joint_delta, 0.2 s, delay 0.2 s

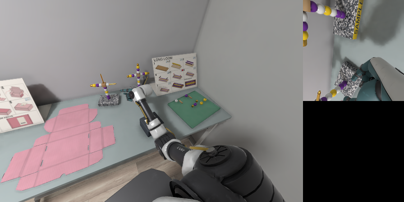R joints 31 11 92 26 -69 127, 674 -238 138, 77 63 -10, 22 -42 -88, 22, tips 15 21 125, 15 73 126, 6 43 74, -10 40 66, -22 39 59. Torso joints 305. Base. Head -35 41. Camera 92 -52 628, 57 -43 -70, -58 -81 4

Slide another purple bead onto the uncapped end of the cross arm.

R439593600459370593499t500500500i500501500m500500500r500500499l500500500 B500500500 E500500
